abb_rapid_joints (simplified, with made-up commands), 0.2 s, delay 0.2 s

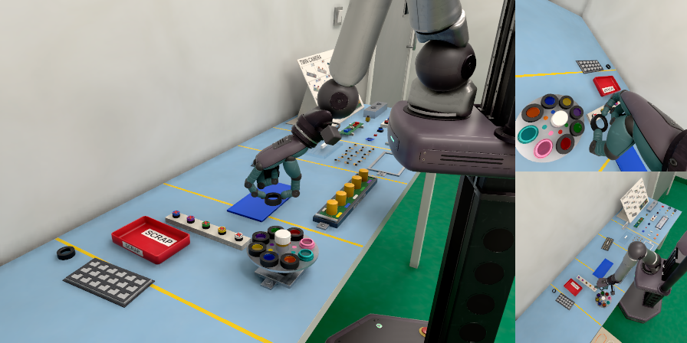R joints -46 33 -7 132 37 -24 -11, 391 221 126, 3 0 -100, 97 22 3, 17, tips 18 24 107, 17 68 108, 6 45 63, -10 42 57, -22 42 51. Torso joints 756. Base. Camera 278 955 517, 18 -90 -41, -98 -19 0
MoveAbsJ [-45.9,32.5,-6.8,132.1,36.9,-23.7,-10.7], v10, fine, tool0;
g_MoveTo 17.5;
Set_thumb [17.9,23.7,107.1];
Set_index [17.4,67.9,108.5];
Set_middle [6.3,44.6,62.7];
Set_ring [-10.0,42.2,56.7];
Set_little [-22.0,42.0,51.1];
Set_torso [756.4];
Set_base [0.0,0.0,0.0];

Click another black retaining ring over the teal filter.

MoveAbsJ [-7.0,36.7,22.5,126.4,-23.7,-16.2,-7.0], v800, fine, tool0;
g_MoveTo 2.6;
Set_thumb [18.3,33.6,103.2];
Set_index [19.1,57.0,104.0];
Set_middle [6.3,44.6,62.6];
Set_ring [-10.0,43.2,55.7];
Set_little [-21.7,42.0,51.0];
Set_base [-0.2,0.0,0.0];
